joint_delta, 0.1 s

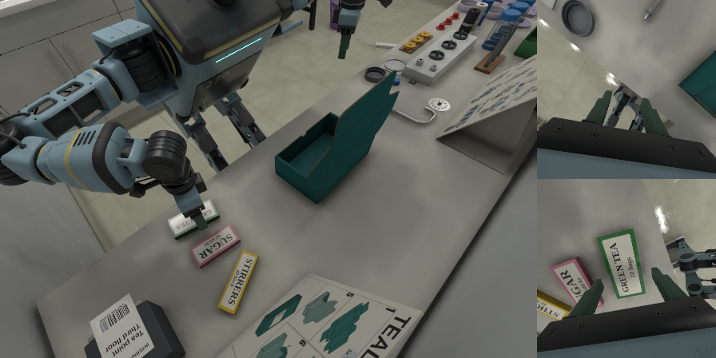R joints 134 79 -98 128 -89 90 -27, 404 -365 36, -1 -1 -100, -97 25 1, 84. L joints 153 65 -91 134 -64 100 -84, 360 267 172, 0 1 -100, 43 -90 -1, 51. Torso joints 265. Base. Camera 773 -435 595, -45 38 -81, 70 71 -5

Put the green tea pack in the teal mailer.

R500499461500476468501500 L499500499500499499500500 B500500500
